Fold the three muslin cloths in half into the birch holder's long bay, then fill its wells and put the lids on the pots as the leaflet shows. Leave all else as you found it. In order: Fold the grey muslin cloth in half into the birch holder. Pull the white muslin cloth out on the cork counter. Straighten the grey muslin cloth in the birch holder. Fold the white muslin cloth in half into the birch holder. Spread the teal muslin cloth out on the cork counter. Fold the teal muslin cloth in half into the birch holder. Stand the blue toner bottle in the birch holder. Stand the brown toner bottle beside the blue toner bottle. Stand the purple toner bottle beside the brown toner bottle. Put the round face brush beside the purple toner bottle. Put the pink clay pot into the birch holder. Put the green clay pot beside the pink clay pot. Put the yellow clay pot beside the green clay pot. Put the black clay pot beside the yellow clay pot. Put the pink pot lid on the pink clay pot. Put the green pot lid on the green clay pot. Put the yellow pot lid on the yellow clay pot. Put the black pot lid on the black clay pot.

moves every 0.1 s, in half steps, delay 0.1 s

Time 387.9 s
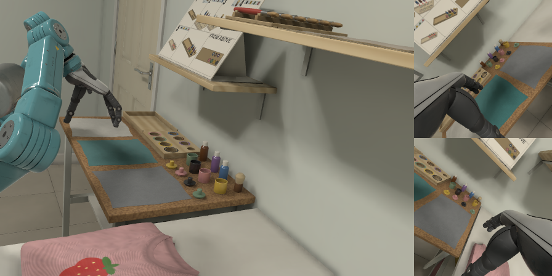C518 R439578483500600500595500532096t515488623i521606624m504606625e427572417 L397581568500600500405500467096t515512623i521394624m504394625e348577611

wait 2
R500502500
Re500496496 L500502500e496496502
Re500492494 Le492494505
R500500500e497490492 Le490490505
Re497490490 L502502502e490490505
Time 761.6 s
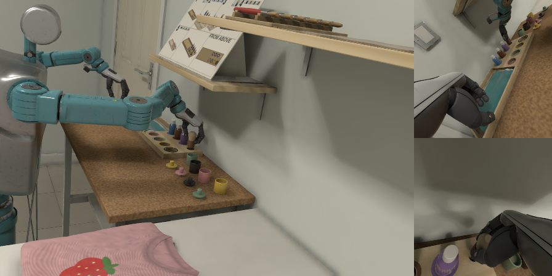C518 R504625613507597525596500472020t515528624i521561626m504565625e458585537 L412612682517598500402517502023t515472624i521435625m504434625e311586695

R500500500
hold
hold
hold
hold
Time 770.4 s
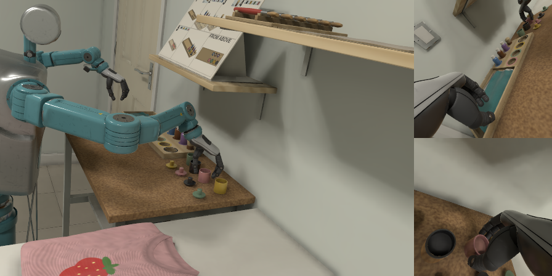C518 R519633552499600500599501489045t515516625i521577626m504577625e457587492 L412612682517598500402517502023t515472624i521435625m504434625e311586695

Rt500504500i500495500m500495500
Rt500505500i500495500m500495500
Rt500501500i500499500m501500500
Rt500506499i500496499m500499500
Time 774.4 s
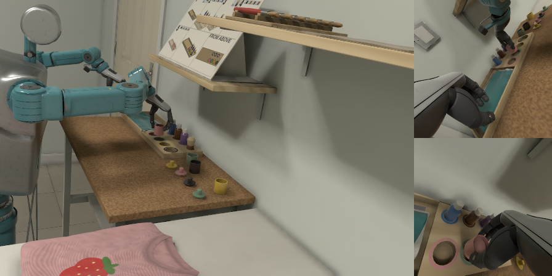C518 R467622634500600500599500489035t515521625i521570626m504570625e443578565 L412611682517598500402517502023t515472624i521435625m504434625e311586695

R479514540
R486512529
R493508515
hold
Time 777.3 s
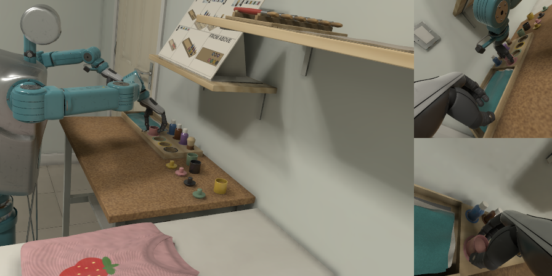C518 R462630642500600500599500489035t515521624i521571626m504571625e438582571 L412612682517598500402517502023t515472624i521435625m504434625e311586695

R500508500
R500508500
R500506500
hold
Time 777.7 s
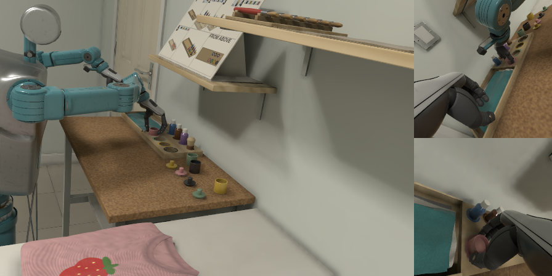C518 R462631642501600500599500489035t515521624i521571626m504571625e438583571 L412611682518598500402518502023t515472624i521435625m504434625e311586695

R500506502
hold
R500500500
hold
hold
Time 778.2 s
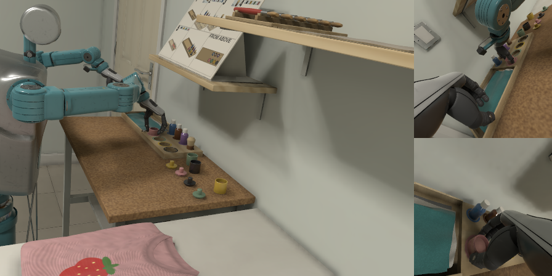C518 R462631642500600500599500489035t515521624i521571626m504570625e438583571 L412612682517598500402517502023t515472624i521435625m504434625e311586695

Rt503516497m501494498
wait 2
Rt502515497i499490497
Rt501507499i500495499m500498499
Rt499500500i500501500m500501500
Rt500499500m500501500
Rt500498500i500502500m500502500
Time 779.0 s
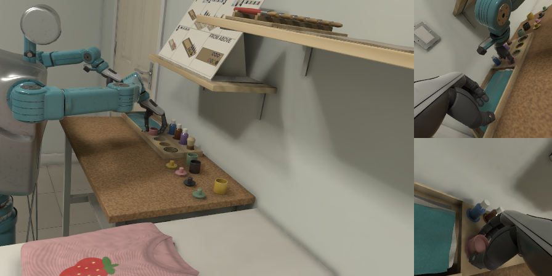C518 R462631642500600500599500489039t515519624i521573626m504573625e438583571 L412612682517598500402517502023t515472624i521435625m504434625e311586695

Rt500498500i500502500m500502500
Rt500496500i500504500m500504500
Rt500492500i500510500m500509500
Rm500509500
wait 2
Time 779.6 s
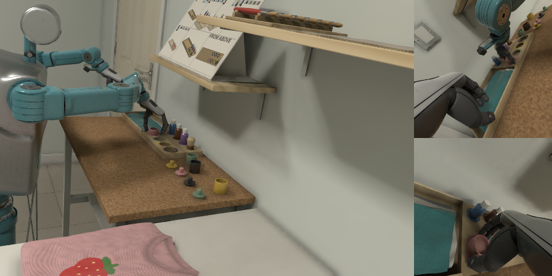C518 R462631642500600500599500489054t515512625i521581626m504580625e438583571 L412612682517598500402517502023t515472624i521435625m504434625e311586695

hold
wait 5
R500492500
R500478500
R502464496
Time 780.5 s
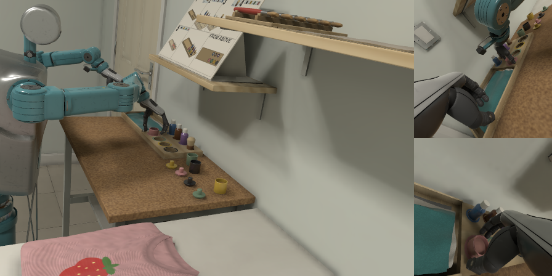C518 R462630642500600500599500489057t515511624i521583626m504583625e438583571 L412612682517598500402517502023t515472624i521435625m504434625e311586695

R507454487500500502500
R519464464
R535482437e552478440
R544498420e558478421
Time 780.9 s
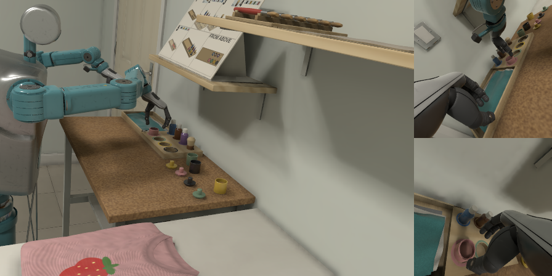C518 R465622637500600500599500489057t515510624i521583626m504583625e441579567 L412612682518598500402518502023t515472624i521435625m504434625e311586695

R546500416e554486418
R544502418e546496418
R546502418
R546500418
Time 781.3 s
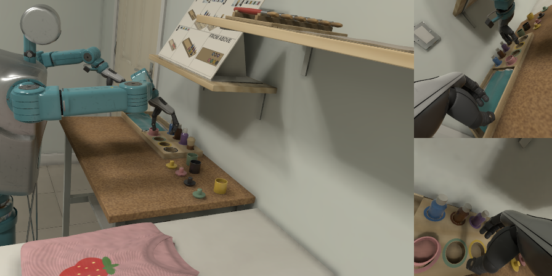C518 R476622617500600500599500489058t515510624i521583626m504583625e454576546 L412612682518598500402518502023t515472624i521435625m504434625e311586695

R546500416
R550502420
R557504426e517498427
R563506435
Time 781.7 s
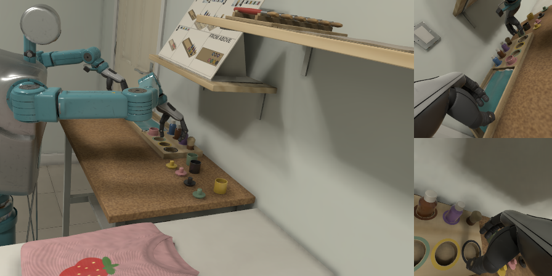C518 R485623602500600500599500489058t515510624i521583626m504583625e459577533 L412612682518598500402518502023t515472624i521435625m504434625e311586695

R572506442
R569506453
R561508461
R548508472
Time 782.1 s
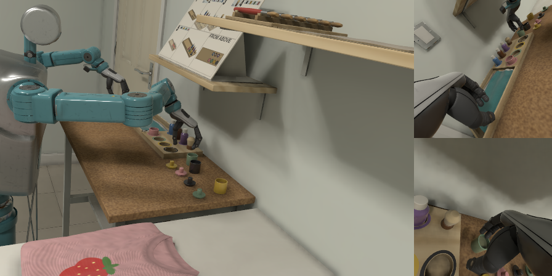C518 R499624591499600500599501489058t515510624i521583626m504583625e461577522 L412611682518598500402518502023t515472624i521435625m504434625e311586695

R535504479
R519502489
R508500495
hold
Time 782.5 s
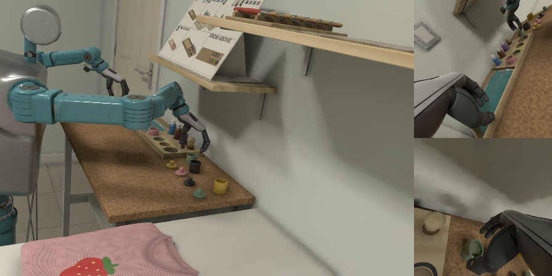C518 R506625587499600500599501489058t515510624i521583626m504583625e461579519 L412612682517598500402517502023t515472624i521435625m504434625e311586695

hold
R502504498
R504510496
R504518494
R504524494500500498500
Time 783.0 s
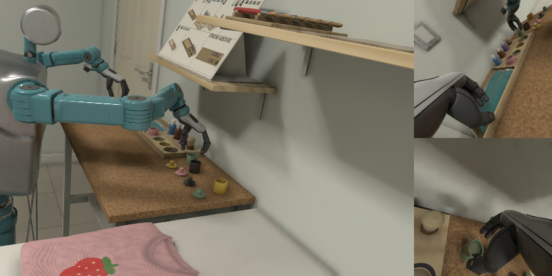C518 R506626586500600500599500489058t515510624i521583626m504583625e461579518 L412612682517598500402517502023t515472624i521435625m504434625e311586695

R502528494
R502526496
R502520500
R500516500
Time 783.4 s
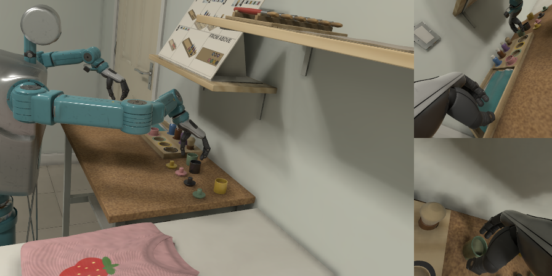C518 R507631585500600500599500489058t515510624i521583626m504583625e461582517 L412612682517598500402517502023t515472624i521435625m504434625e311586695

hold
R500504500
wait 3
Rt500507500i500495500m500495500
hold
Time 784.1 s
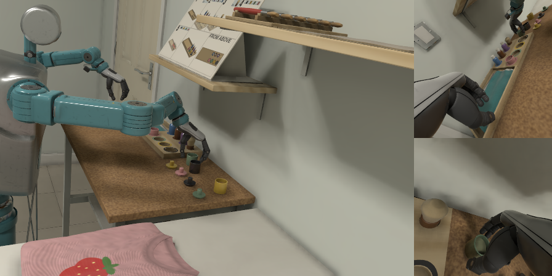C518 R507633585500600500599500489057t515511624i521583626m504583625e461583517 L412612682517598500402517502023t515472624i521435625m504434625e311586695

Rm500495500
Rt500504500i500495500m500495500
Rt500504500i500494500m500495500
Rt500504500i500494500m500495500
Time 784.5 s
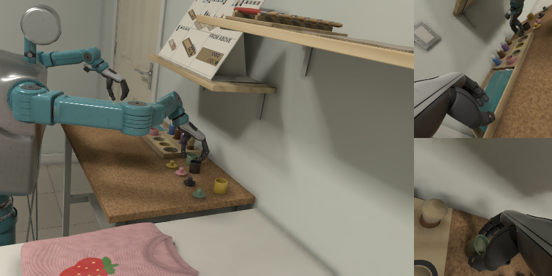C518 R507633586500600500599500489045t515517625i521578626m504577625e461583517 L412612682517598500402517502023t515472624i521435625m504434625e311586695

Rt500504500i500494500m500495500
Rt500499500i500494500m500495500
Rt500502499i500497499m500499499
Rt501509498i499495498m500499499
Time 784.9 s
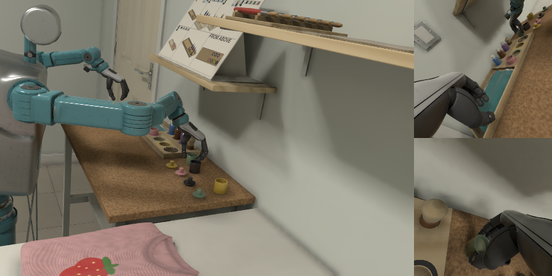C518 R507633586500600500599500489038t515519625i521572626m504572626e461583517 L412612682517598500402517502023t515472624i521435625m504434625e311586695

Rt501517497i499493498m500498499
Rt501518497i499491498m500496499
Rt501516497i500490498m500495499
Ri500489498
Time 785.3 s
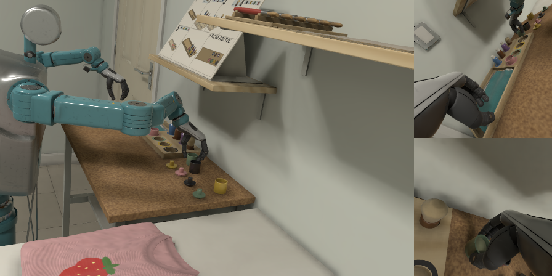C518 R507633586500600500599500489035t515522624i521571625m504572625e461583517 L412612682517598500402517502023t515472624i521435625m504434625e311586695

hold
hold
hold
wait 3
R500486500
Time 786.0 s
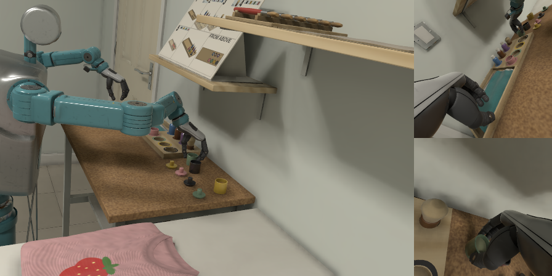C518 R507633586500600500599500489035t515521624i521571626m504572625e461583517 L412612682517598500402517502023t515472624i521435625m504434625e311586695

R498472500
R496454502
R490448505500500502500
R465456519
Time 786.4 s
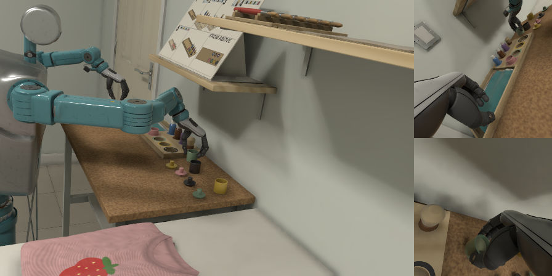C518 R506628586500600500599500489035t515521624i521571626m504572625e461581517 L412612682517598500402517502023t515472624i521435625m504434625e311586695

R436474533
R423488546e496488532
R424498552e495490542
R430502559
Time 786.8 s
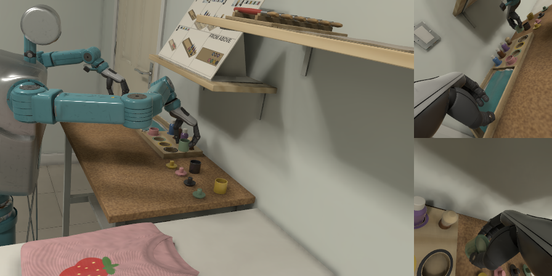C518 R495622592500600500599500489035t515521624i521571626m504572625e461578521 L412612682517598500402517502023t515472624i521435625m504434625e311586695

R439502569
R448502578
R452502580
R456502582e474498580
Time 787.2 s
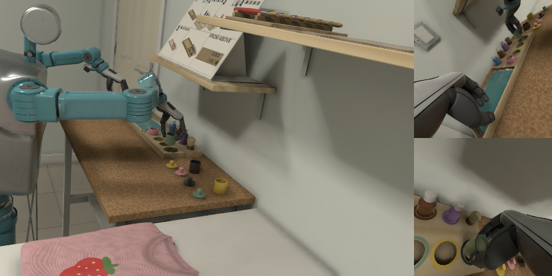C518 R481622608500600500599500489035t515521624i521571626m504572625e457578539 L412612682517598500402517502023t515472624i521435625m504434625e311586695

R458502579e468494581
R463506571e467498571
R468510557
R477514542
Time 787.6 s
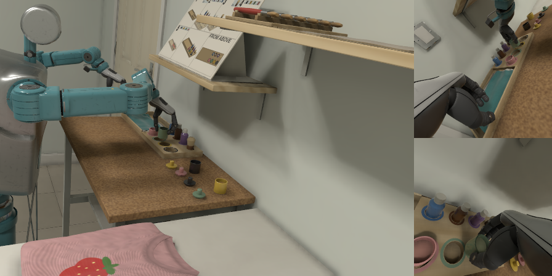C518 R473623622500600500599500489035t515521624i521571626m504572625e452577552 L412611682517598500402517502023t515472624i521435625m504434625e311586695

R484512529
R491508515
hold
hold
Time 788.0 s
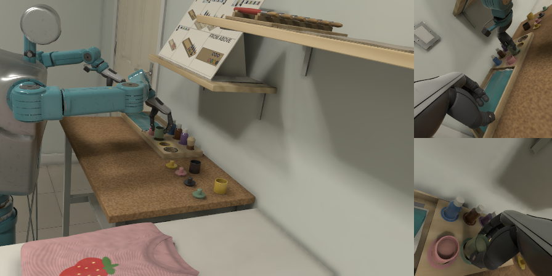C518 R469625629500600500599500489035t515521624i521571626m504572625e448579558 L412612682517598500402517502023t515472624i521435625m504434625e311586695

hold
R502500500
R502502500
R502506498
R502508498
R502508500
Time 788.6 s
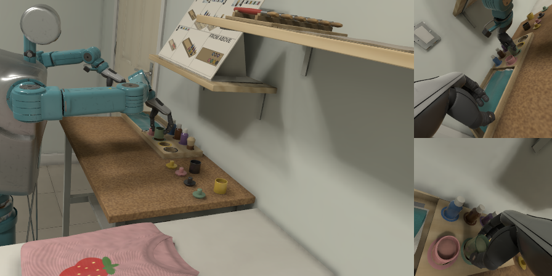C518 R469626629500600500599500489035t515521624i521571626m504572625e448579558 L412612682517598500402517502023t515472624i521435625m504434625e311586695

R500510500
R500510500
R500510500
R500510500
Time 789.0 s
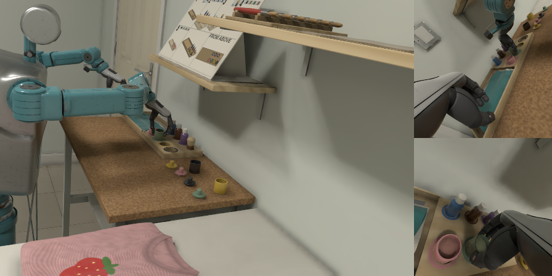C518 R470628629500600500599500489035t515521624i521571626m504572625e448580558 L412612682517598500402517502023t515472624i521435625m504434625e311586695

R500512500m501494498
R500510500
R498510500
R500510500
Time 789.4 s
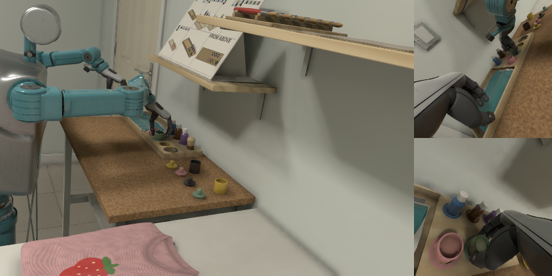C518 R470630629500600500599500489035t515521624i522571626m504572625e448582558 L412612682517598500402517502023t515472624i521435625m504434625e311586695

R500508500
R500506500
R500506500
hold
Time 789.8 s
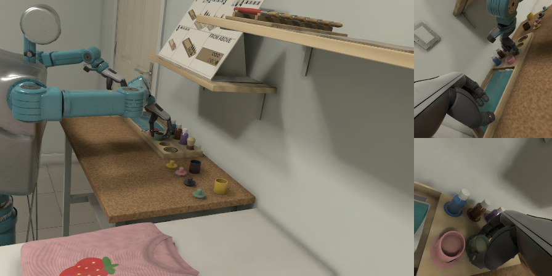C518 R470632629500600500599500489035t515521624i522571625m504571625e448583558 L412611682518598500402518502023t515472624i521435625m504434625e311586695

hold
R500500500
hold
hold
hold
R500500500
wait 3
Rt502511498i499493498m500496499
Rt500503500i500498500m500499500
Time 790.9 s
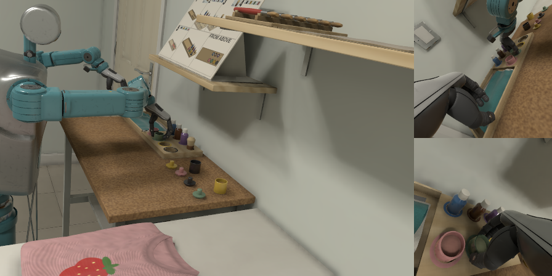C518 R470631629500600500599500489035t515521624i522571625m504571625e448582558 L412612682517598500402517502023t515472624i521435625m504434625e311586695

Rt500499500i500501500m500501500
Rt500499500i500501500m500502500
Rt500499500i500502500m500502500
Rt500498500i500502500m500503500
Rt500494500i500508500m500506500
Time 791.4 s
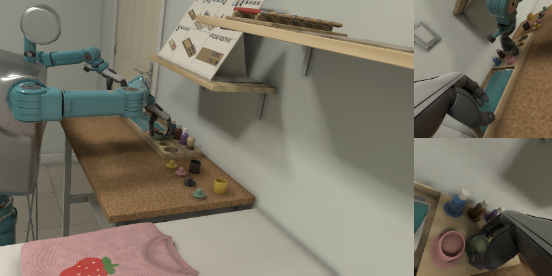C518 R469631629500600500599500489040t515519624i522573626m504574625e448582558 L412612682517598500402517502023t515472624i521435625m504434625e311586695

Rt500491500i500510500m500508500
Rt500494500m500507500
hold
hold
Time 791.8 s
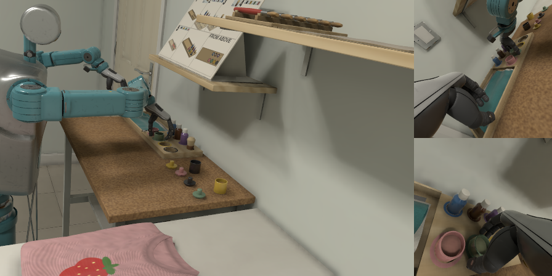C518 R470631629500600500599500489056t515511625i522583626m504582625e448582558 L412612682517598500402517502023t515472624i521435625m504434625e311586695

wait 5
R500498500
R500490500
R502478498
R505462492
R510458479
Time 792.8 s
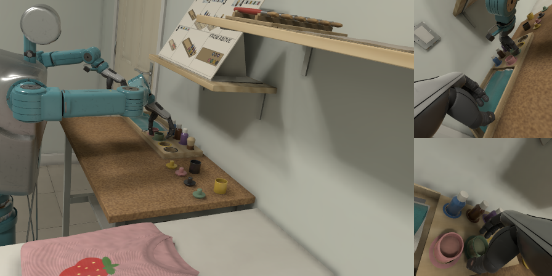C518 R470628628500600500599500489057t515511625i522583626m504583625e449580557 L412612682517598500402517502023t515472624i521435625m504434625e311586695

R525470454
R539490431
R546500418e536496421
R546500416
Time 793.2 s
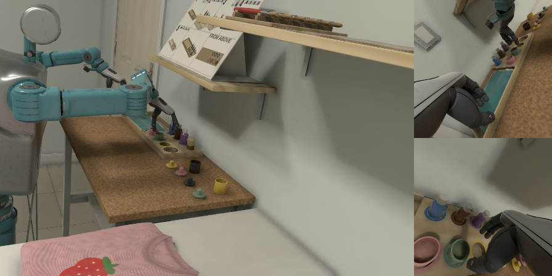C518 R475623620500600500599500489057t515511625i522583626m504583625e453579549 L412612682518598500402518502023t515472624i521435625m504434625e311586695

R546498416
R546500418
R548500418
R548500420e510498423
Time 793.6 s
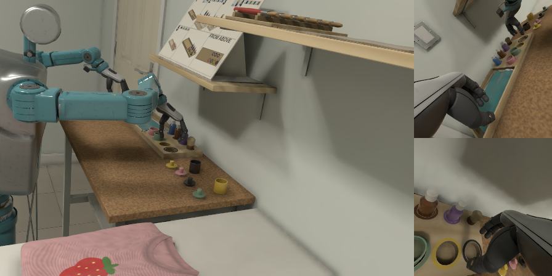C518 R485623602500600500599500489057t515511625i522583626m504583625e459579531 L412612682518598500402518502023t515472624i521435625m504434625e311586695

R550502422e506496425
R554502422e501498430
R556502424
R557502426
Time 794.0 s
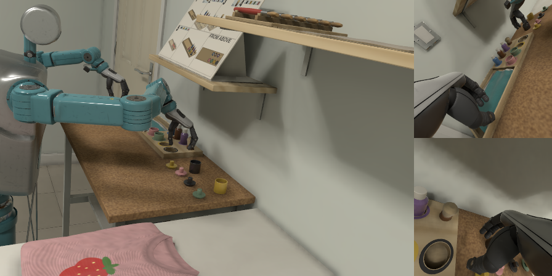C518 R495623585500600500599500489057t515511625i522583626m504583625e461579515 L412612682518598500402518502023t515472624i521435625m504434625e311586695

R557506426
R559504425
R557502426
R557502426e491498455
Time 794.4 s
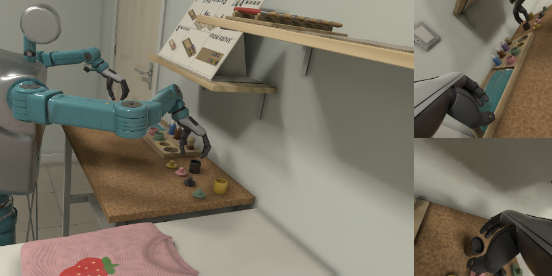C518 R509624568499600500599501489057t515511625i522583626m504583625e459581500 L412612682517598500402517502023t515472624i521435625m504434625e311586695

R559504425
R559502425
R557502426
R555502428
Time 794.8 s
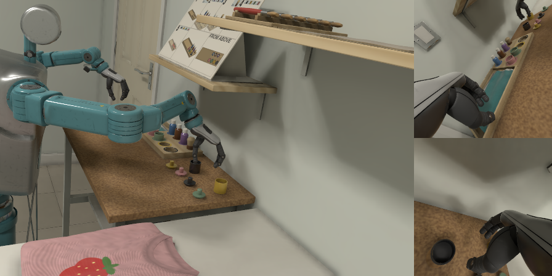C518 R520625554499600500599501489057t515511625i522583626m504583625e457581493 L412612682518598500402518502023t515472624i521435625m504434625e311586695

R549504436
R540504447
R529502462
R520500474e498494494
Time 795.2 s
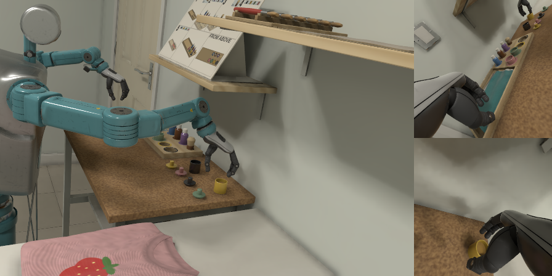C518 R530625540499600500599501489057t515511625i522583626m504583625e456582489 L412612682518598500402518502023t515472624i521435625m504434625e311586695

R511500487
R504500496
hold
hold
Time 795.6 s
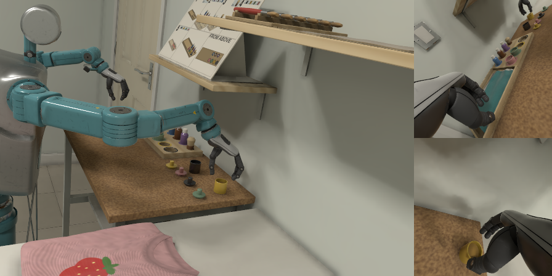C518 R533625537500600500599500489057t515511625i522583626m504583625e456581489 L412612682517598500402517502023t515472624i521435625m504434625e311586695

R498504498
R498510496
R498518496
R498522498
R500526498
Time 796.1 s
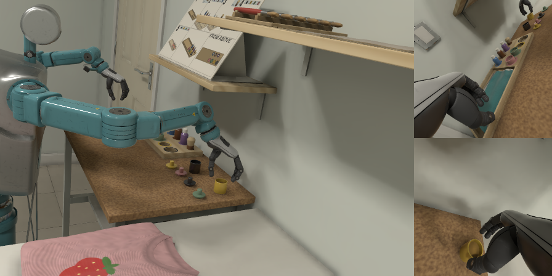C518 R533627536500600500599500489057t515511625i522583626m504583625e455582488 L412612682517598500402517502023t515472624i521435625m504434625e311586695

R500524498
R500520498
R500514500
R500508500
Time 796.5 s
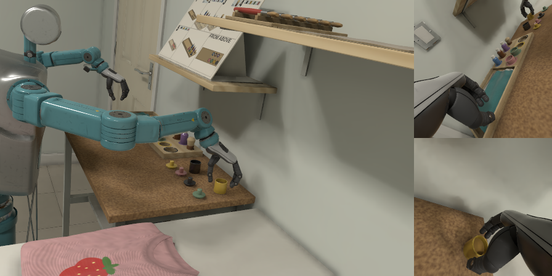C518 R533632536500600500599500489057t515511625i522583626m504583625e455584487 L412612682517598500402517502023t515472624i521435625m504434625e311586695

hold
hold
hold
Rt500507500i500495500m500495500
hold
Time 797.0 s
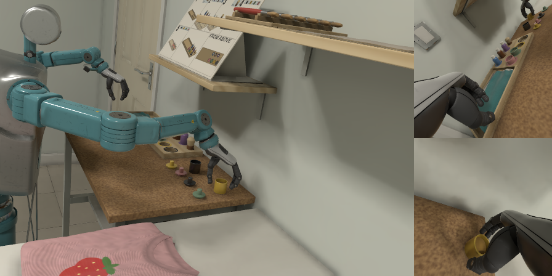C518 R533633536500600500599500489056t515511625i522583626m504583625e455584487 L412612682517598500402517502023t515472624i521435625m504434625e311586695

Rm500495500
Rt500504500i500495500m500495500
Rt500504500i500495500m500495500
Ri500494500m500495500
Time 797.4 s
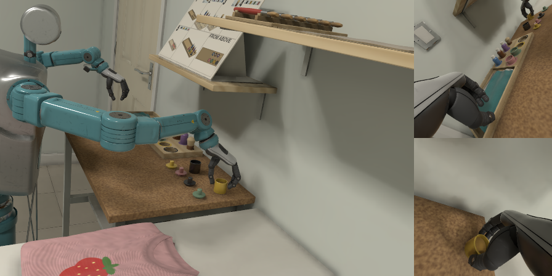C518 R533633536500600500599500489043t515518625i522577626m504576625e455584487 L412612682517598500402517502023t515472624i521435625m504434625e311586695

Rt500504500i500494500m500495500
Rt500499500i500494500m500495500
Rt500504499i499498499m500500499
Rt501511498i499495499m500499499
